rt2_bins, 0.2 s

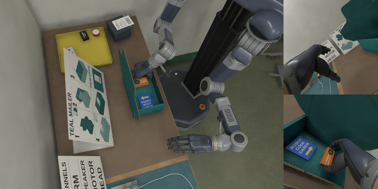R 435 -18 73, 0 0 -100, 96 -29 0, 69, tips 15 6 124, 24 90 125, 7 90 125, -10 43 56, -22 42 50. L 486 356 140, 55 -34 -76, -66 39 -65, 96, tips 15 12 123, 21 -106 124, 4 -106 125, -13 -107 122, -28 -104 102. Base. Camera 781 410 1058, -28 -33 -90, -84 54 6

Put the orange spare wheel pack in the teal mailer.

0 128 128 106 128 128 128 113 128 128 128 128 128 128 128 128 128 128 128 128 128 128 128 128 128 128 128 128 128 0 128 128 128 128 128 128 128 128 128 128 128 128 128 128 128 128 128 128
